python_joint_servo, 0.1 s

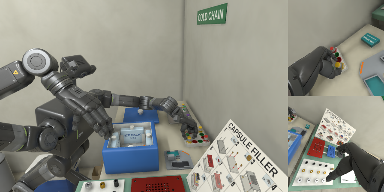R joints 22 127 33 109 121 -81 36, 378 -302 359, 0 0 -100, 100 0 0, 96, tips 15 -12 123, 21 106 124, 4 106 125, -13 107 122, -28 104 102. L joints 84 28 -61 89 38 -94 63, 647 157 53, 2 0 -100, -96 -29 -2, 16, tips 15 -25 124, 16 -69 125, 6 -43 73, -10 -40 63, -22 -39 57. Torso joints 160. Base. Camera 661 -688 628, -27 89 -36, 96 27 -6
right.servo_j([0.379, 2.218, 0.583, 1.909, 2.117, -1.409, 0.627])
right.gripper.move(0.096)
right.move_thumb(0.015, -0.012, 0.123)
right.move_index(0.021, 0.106, 0.124)
right.move_middle(0.004, 0.106, 0.125)
right.move_ring(-0.013, 0.107, 0.122)
right.move_little(-0.028, 0.104, 0.102)
left.servo_j([1.474, 0.490, -1.067, 1.550, 0.660, -1.644, 1.107])
left.gripper.move(0.016)
left.move_thumb(0.015, -0.025, 0.124)
left.move_index(0.016, -0.069, 0.125)
left.move_middle(0.006, -0.043, 0.073)
left.move_ring(-0.010, -0.040, 0.063)
left.move_little(-0.022, -0.039, 0.057)
torso.move(0.160)
base.move(0.000, 0.000, 0.000)

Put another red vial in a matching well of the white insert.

left.servo_j([1.510, 0.501, -1.040, 1.561, 0.689, -1.684, 1.084])
left.gripper.move(0.018)
left.move_thumb(0.015, -0.023, 0.124)
left.move_index(0.015, -0.070, 0.125)
left.move_middle(0.006, -0.044, 0.074)
left.move_ring(-0.010, -0.040, 0.065)
left.move_little(-0.021, -0.039, 0.059)
